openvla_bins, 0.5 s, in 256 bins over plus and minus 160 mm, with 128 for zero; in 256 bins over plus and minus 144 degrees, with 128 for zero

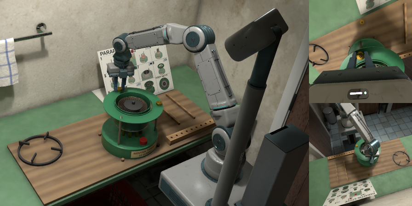R -158 -69 1810, -13 81 58, 93 -10 35, 23. Base. Camera 1253, 12 -81 -58

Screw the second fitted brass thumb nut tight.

128 128 128 122 171 159 47 128 128 128
